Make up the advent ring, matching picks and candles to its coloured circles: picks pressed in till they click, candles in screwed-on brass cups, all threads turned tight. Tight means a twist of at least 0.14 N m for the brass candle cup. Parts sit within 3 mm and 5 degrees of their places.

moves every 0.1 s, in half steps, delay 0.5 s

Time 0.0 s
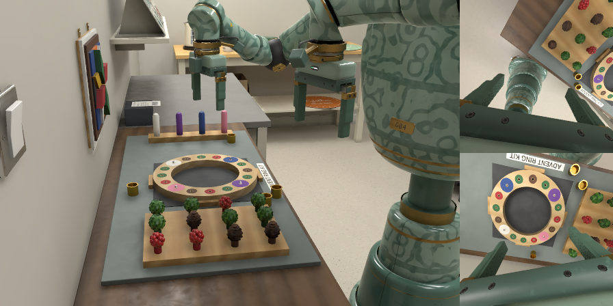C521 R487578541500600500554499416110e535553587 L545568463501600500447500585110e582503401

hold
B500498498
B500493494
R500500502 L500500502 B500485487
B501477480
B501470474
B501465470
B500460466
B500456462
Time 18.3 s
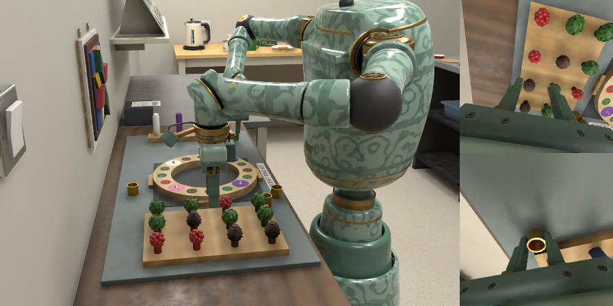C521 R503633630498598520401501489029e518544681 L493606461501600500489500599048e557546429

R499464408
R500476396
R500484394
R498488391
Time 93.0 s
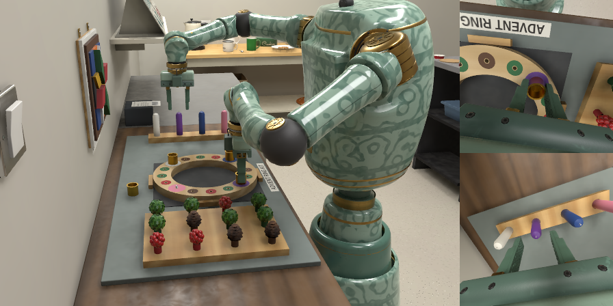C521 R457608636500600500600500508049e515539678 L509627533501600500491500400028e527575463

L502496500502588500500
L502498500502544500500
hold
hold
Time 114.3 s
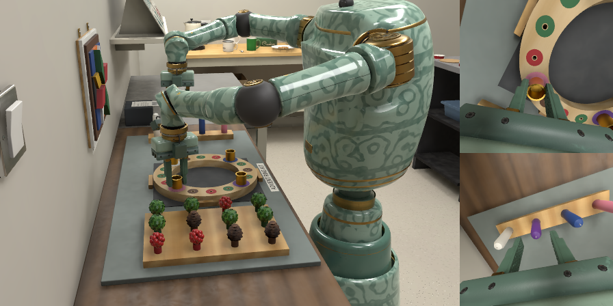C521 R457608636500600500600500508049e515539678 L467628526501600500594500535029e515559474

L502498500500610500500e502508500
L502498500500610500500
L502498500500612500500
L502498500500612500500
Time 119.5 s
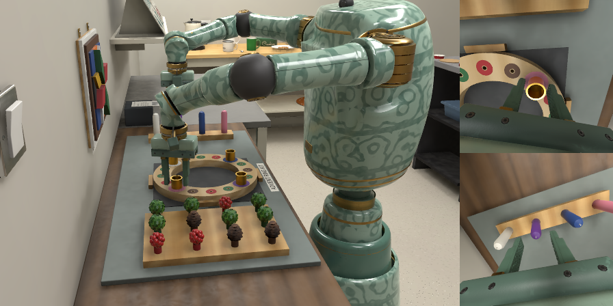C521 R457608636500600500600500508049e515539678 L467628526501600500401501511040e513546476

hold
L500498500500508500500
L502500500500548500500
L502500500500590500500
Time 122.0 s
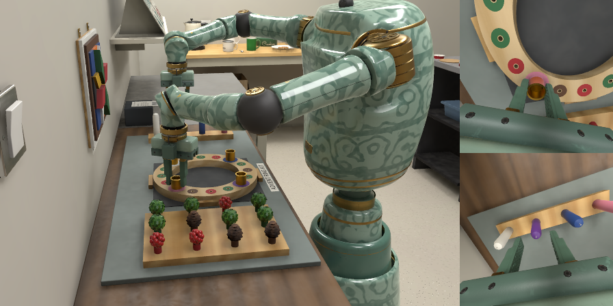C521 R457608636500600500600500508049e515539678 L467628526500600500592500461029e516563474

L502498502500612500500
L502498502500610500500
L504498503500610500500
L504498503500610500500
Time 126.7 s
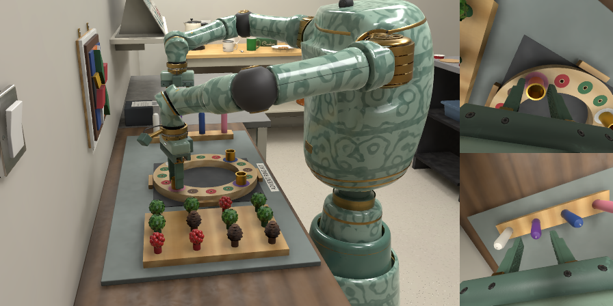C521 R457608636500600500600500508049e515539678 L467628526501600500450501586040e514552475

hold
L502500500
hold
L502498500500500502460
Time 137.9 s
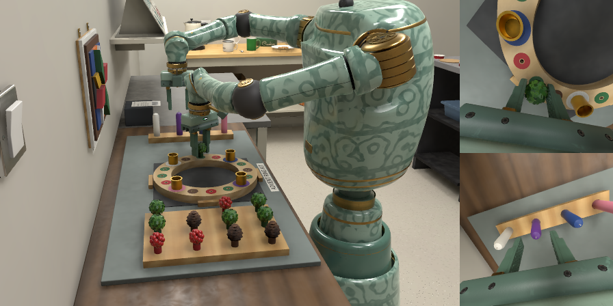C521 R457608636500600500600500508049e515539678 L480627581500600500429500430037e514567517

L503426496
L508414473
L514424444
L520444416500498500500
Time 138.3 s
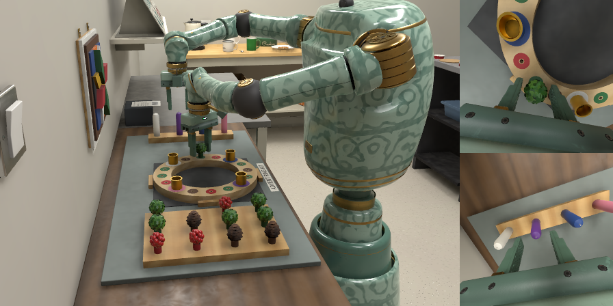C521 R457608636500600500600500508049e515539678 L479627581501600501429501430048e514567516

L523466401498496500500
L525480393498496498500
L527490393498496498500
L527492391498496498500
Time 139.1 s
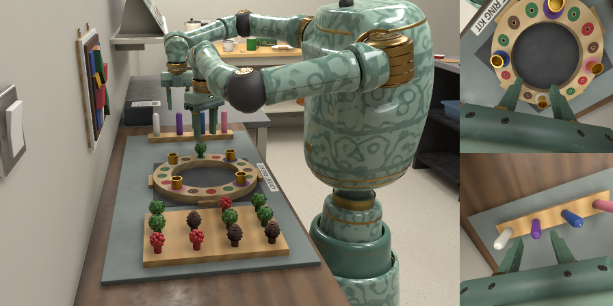C521 R457608636500600500600500508049e515539678 L485605556500600501430500428048e510556490

L525498391498496500500
L525508391498496500500
L526522395498496498500
L524548407498496498500
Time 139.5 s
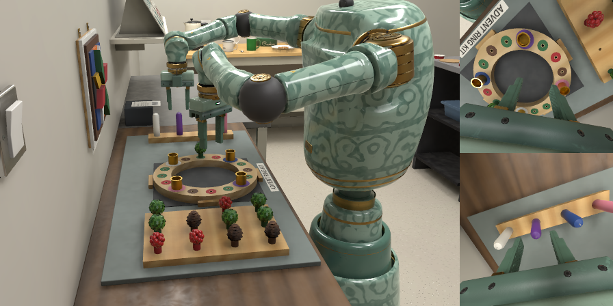C521 R457608636500600500600500508049e515539678 L490604533500600501432501427048e517555468

L518570424
L511582449498498500500
L506586473
L502574488
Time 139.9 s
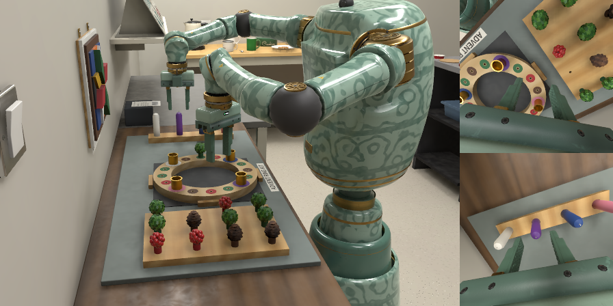C521 R457608636500600500600500508049e515539678 L495604510500600501434501425048e530555449

L501554496
L500528500
hold
L502500500
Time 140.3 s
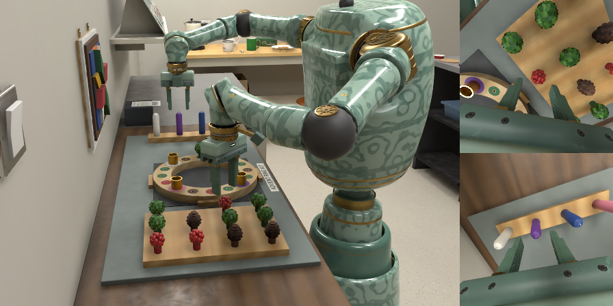C521 R457608636500600500600500508049e515539678 L499620496501600500436501423048e544562439

hold
L502500500500500500460
L500498500500500500460
L500498500500500500460
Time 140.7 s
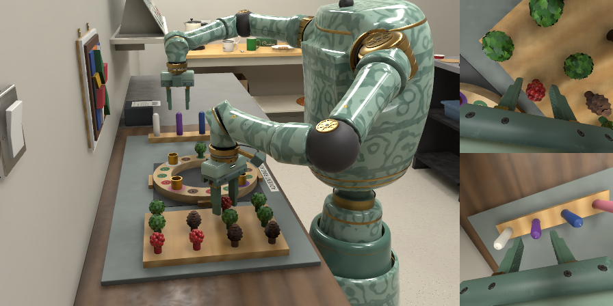C521 R457608636500600500600500508049e515539678 L499630495501600500436501423048e546569440

L500498500500500500490
L502494500500500500490
L502466500500500500490
L501438506
L496436538500498500500
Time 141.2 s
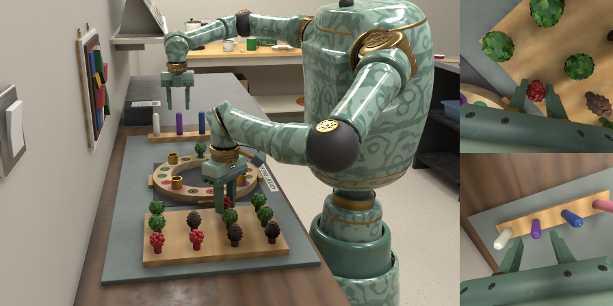C521 R457608636500600500600500508049e515539678 L499630495501600500436501423030e546569440

L495452573
L493470592500498500500
L491484600502496500500
L491494602502496500500
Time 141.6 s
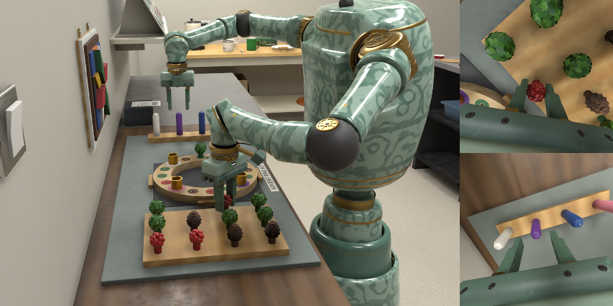C521 R457608636500600500600500508049e515539678 L499627495501600500436501423030e546567440

L493496603500496500500
L493498603500496500500
L491500602502496500500
L491500602502496502500
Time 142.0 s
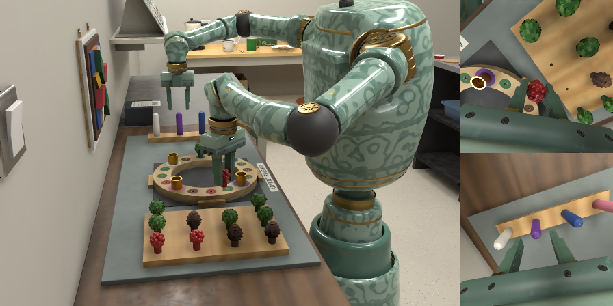C521 R457608636500600500600500508049e515539678 L498616508501600500437500423030e535562446

L491502602502496502500
L492502605502496500500
L493504603502496500500
L491504602
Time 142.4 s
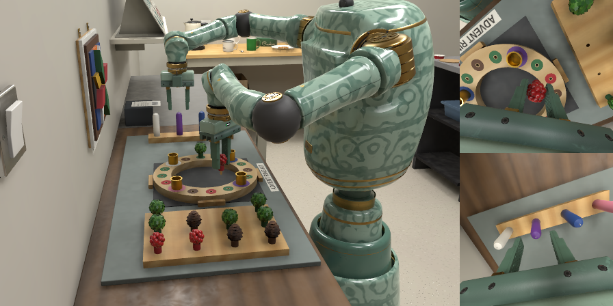C521 R457608636500600500600500508049e515539678 L496615530501600500439500421030e522562462

L491504602502496502500
L492508596
L493514582
L496522548
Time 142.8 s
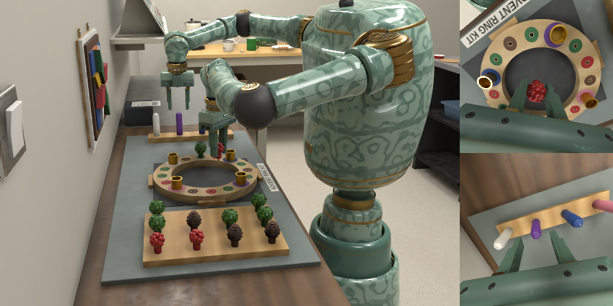C521 R457608636500600500600500508049e515539678 L494616552501600500442500419030e513562482

L499526516
L498518498
L501506496500498500500
hold
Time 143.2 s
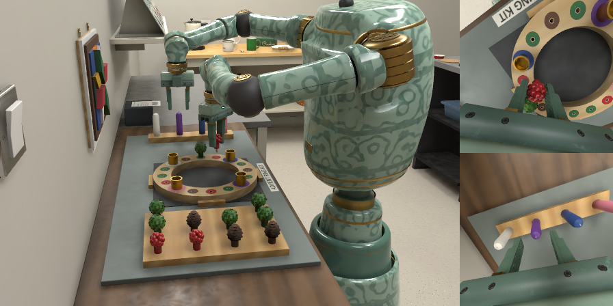C521 R457608636500600500600500508049e515539678 L492617574501600500444500417030e511562504

hold
L500506498500502500500
L500514498500504498500
L500522498
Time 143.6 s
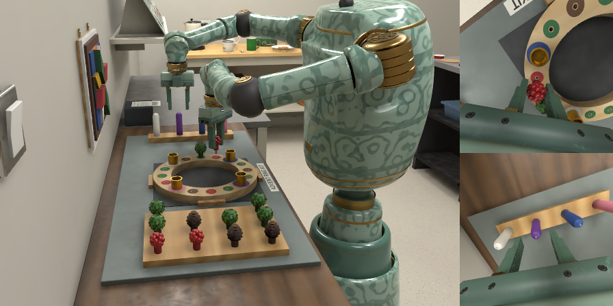C521 R457608636500600500600500508049e515539678 L491622581500600500444500417030e512565511

L502526500
L502526500
L500522500
L500516498
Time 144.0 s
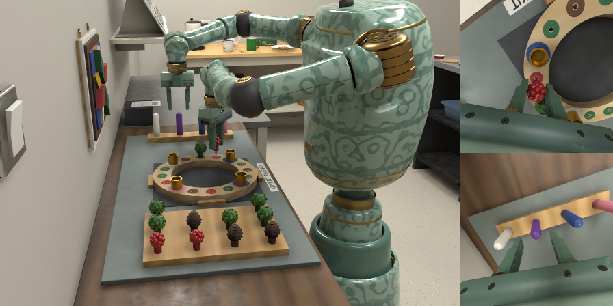C521 R457608636500600500600500508049e515539678 L492622580500600500444500417030e512565511

L500512498500500500500
L500504498
L502494500
hold
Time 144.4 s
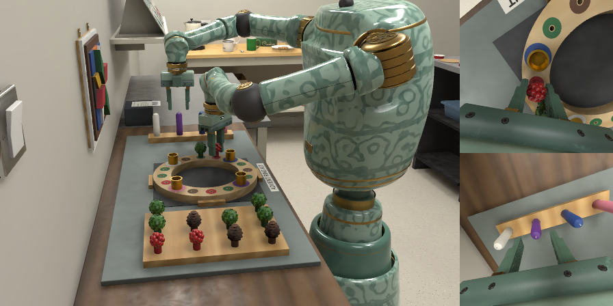C521 R457608636500600500600500508049e515539678 L492627580501600500443501418030e513568511

L502492500
hold
hold
hold
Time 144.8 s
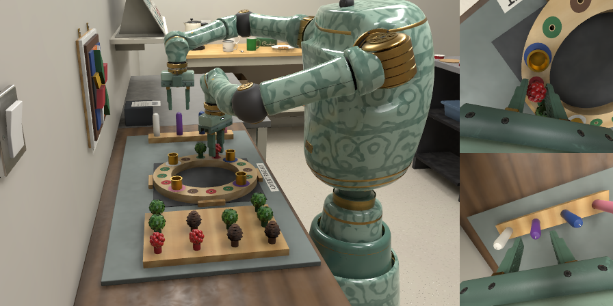C521 R457608636500600500600500508049e515539678 L492627580501600500443501418030e514568511

L500496500500500500518
hold
hold
hold
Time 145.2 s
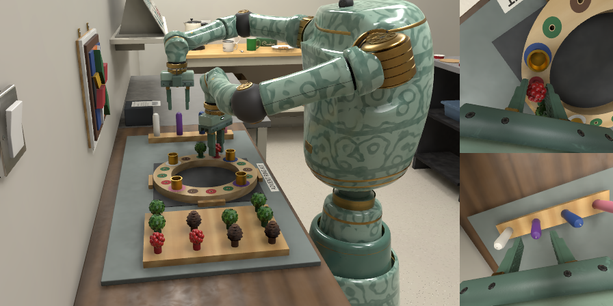C521 R457608636500600500600500508049e515539678 L492627580501600500443501418030e513568511

L502490498
L502456498
L501422496
L498406479500498500500
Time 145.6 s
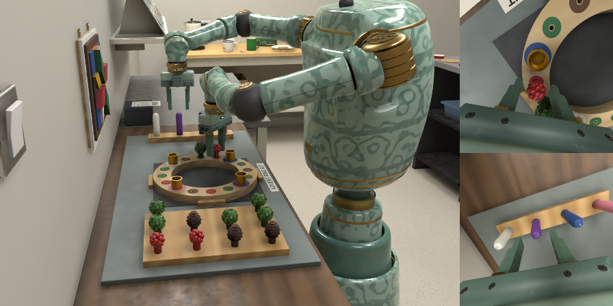C521 R457608636500600500600500508049e515539678 L491627580501600500443501418048e513568511

L497406456500496500500
L495424427500492500500
L493444407500492498500
L492462394498492498500
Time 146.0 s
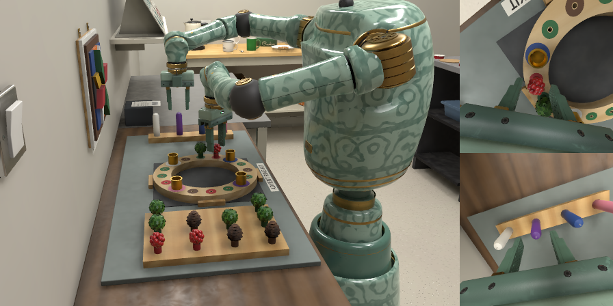C521 R457608636500600500600500508049e515539678 L492620580501600500443501418048e512566510

L491476388498490498500
L491486386498490498500
L491490386498490500500e530502404
L491490386500490500500
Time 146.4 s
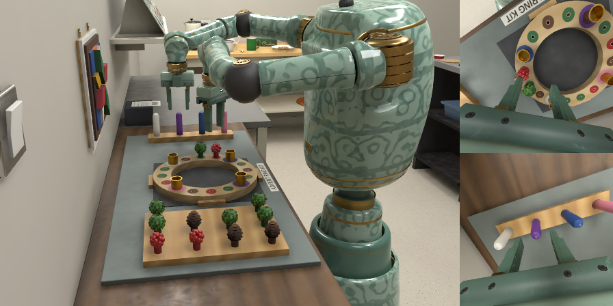C521 R457608636500600500600500508049e515539678 L490603569500600501446501416048e509553500

L492492384500490500500
L492494384498492500500
L491494386498492498500
L491492386498490498500
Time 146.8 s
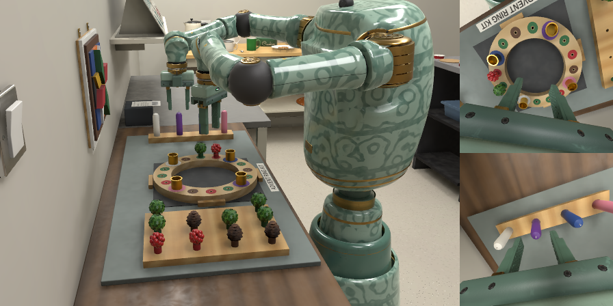C521 R457608636500600500600500508049e515539678 L488598545501600501452501412048e512549479

L489494385498490500500
L491502388498490500500
L493514390500490500500
L491534396500492500500
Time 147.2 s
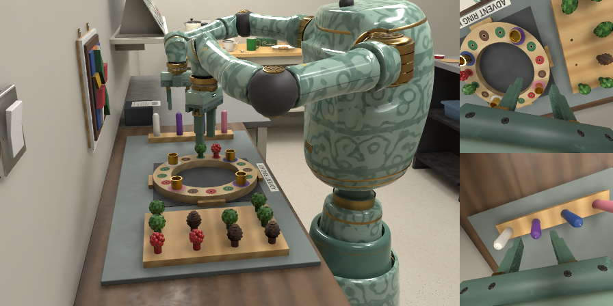C521 R457608636500600500600500508049e515539678 L486596521500600501458501409048e521549460

L491554406498492500500
L493578425498490500500
L495594448498490502500
L498598469498494502500
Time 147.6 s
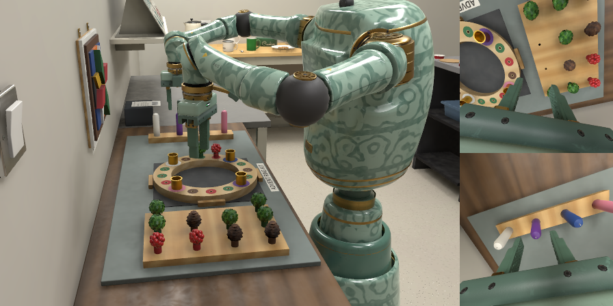C521 R457608636500600500600500508049e515539678 L484596496501600501465501406048e532549446

L499592485500496502500
L499576496
L500554500
L500526502
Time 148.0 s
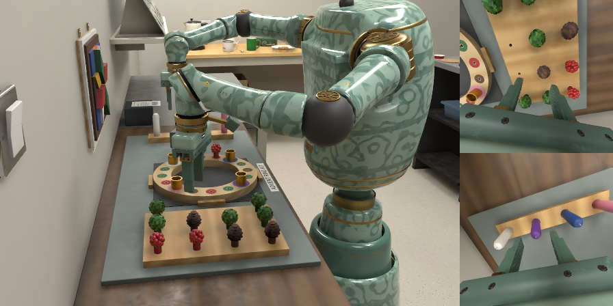C521 R457608636500600500600500508049e515539678 L482610478501600501471501404048e542556439

hold
hold
L502500502500500500460
L502500500500500500460
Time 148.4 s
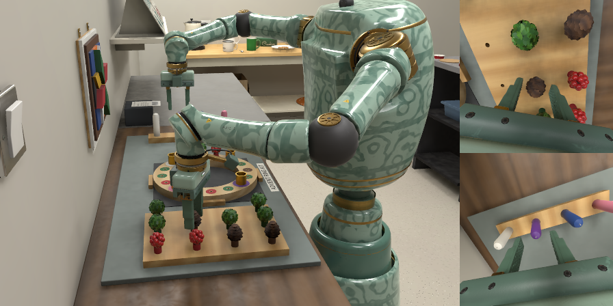C521 R457608636500600500600500508049e515539678 L482628474501600500474501403048e545566440

L502498500500500500467
hold
hold
L500478500
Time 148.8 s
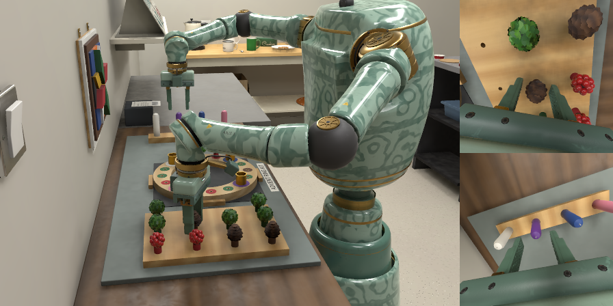C521 R457608636500600500600500508049e515539678 L481630475501600500474501403047e545568440

L500448500
L497436526500498500500
L493444564500496500500
L489462592500494500500
L486480603500490498500
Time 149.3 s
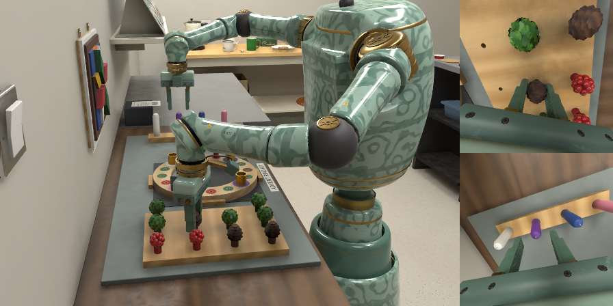C521 R457608636500600500600500508049e515539678 L482630475501600500474501403030e545568440

L487490608500488498500
L487494608500488500500
L487496608500490502500
L486498607502490500500
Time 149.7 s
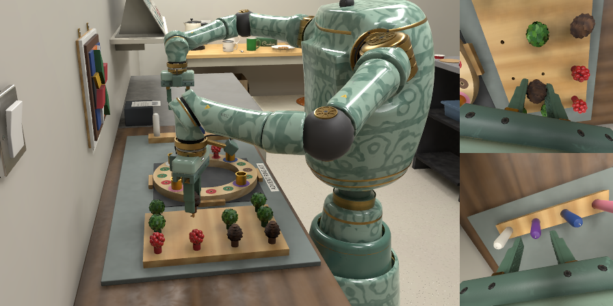C521 R457608636500600500600500508049e515539678 L481618481500600500475500403030e541563441

L485500609502488500500
L487502610500488500500
L487500608500490502500
L486500607502490502500
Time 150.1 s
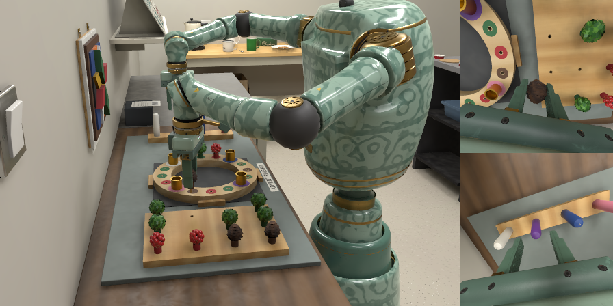C521 R457608636500600500600500508049e515539678 L478615504501600500483500401030e529562452

L486502607502488502500
L486504607500488500500
L487504608500488500500
L487502608502488502500
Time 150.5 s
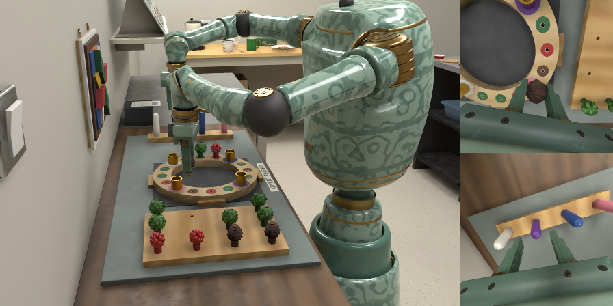C521 R457608636500600500600500508049e515539678 L475616527501600500492500400030e518561469

L487504601502490502500
L486510593502494502500
L492518568
L496524530502498502500
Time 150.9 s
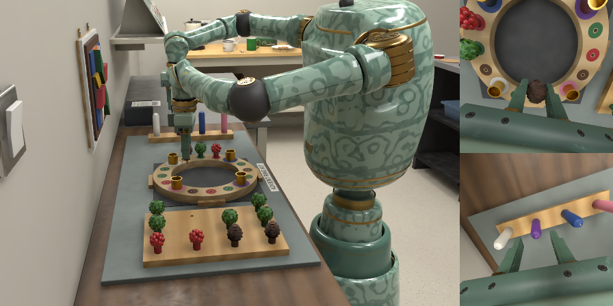C521 R457608636500600500600500508049e515539678 L472616551501600500500500400030e511560490

L497522504
hold
hold
hold
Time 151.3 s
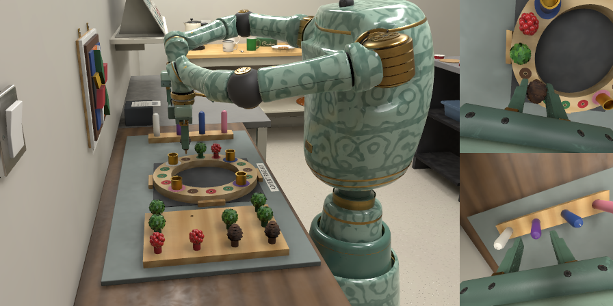C521 R457608636500600500600500508049e515539678 L469618573501600500507500400030e512560515

L500500498
L500506498500502500500
L500512498500504500500
L500520498
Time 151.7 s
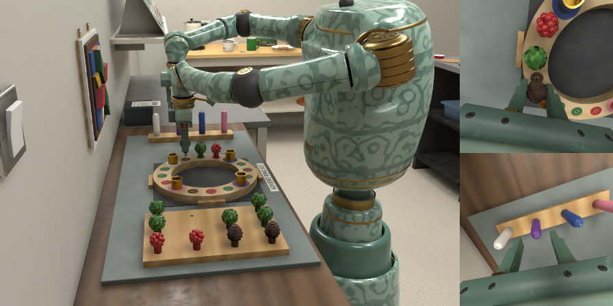C521 R457608636500600500600500508049e515539678 L468622577501600500508500400030e513561520

L500526498
L502528500
L502524500
hold
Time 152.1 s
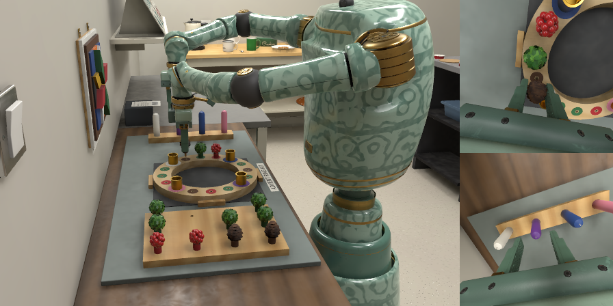C521 R457608636500600500600500508049e515539678 L468622577501600500508500400030e513562520

hold
L500504498
L500494498
L500492498
